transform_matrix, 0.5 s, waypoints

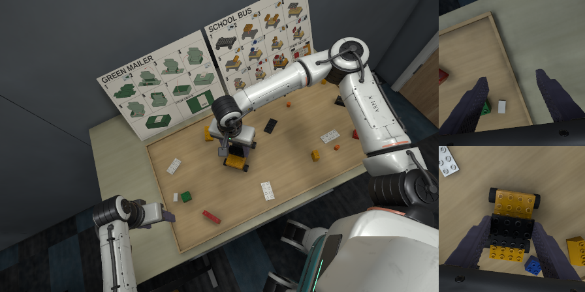R 457 -264 95, 0 0 -100, 100 9 0, 63. L 587 61 94, 0 0 -100, 78 63 0, 73. Base. Camera 270 -27 811, 32 -29 -90, -88 -43 -17
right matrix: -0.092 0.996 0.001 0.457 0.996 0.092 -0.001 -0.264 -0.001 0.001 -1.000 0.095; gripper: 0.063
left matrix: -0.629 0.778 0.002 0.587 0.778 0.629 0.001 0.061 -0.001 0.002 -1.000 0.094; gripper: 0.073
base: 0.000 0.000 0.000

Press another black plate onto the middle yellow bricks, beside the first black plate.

right matrix: -0.092 0.996 0.001 0.458 0.996 0.092 -0.001 -0.265 -0.001 0.000 -1.000 0.076; gripper: 0.053
